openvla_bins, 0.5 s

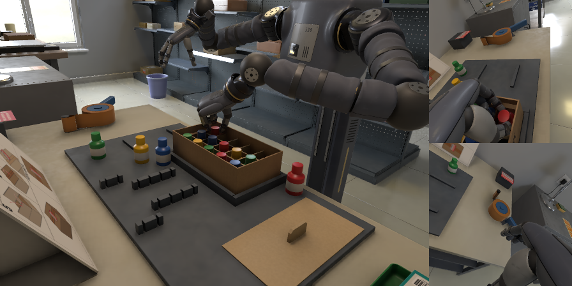R -132 -292 1120, -3 91 41, -91 15 -38, 96, tips 15 -12 123, 21 106 124, 4 106 125, -13 107 122, -28 104 102. L 1 -42 828, 3 74 67, 97 15 -20, 10, tips 15 -28 124, 16 -62 126, 7 -45 63, -10 -43 56, -22 -42 51. Base. Camera 386, 3 -91 -41

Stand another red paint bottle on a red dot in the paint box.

128 128 128 128 128 128 255 128 128 128 128 128 128 128 128 128 128 128 128 128 128 128 108 102 113 126 118 122 59 128 135 128 128 119 129 128 129 132 128 129 131 128 129 129 128 128 128
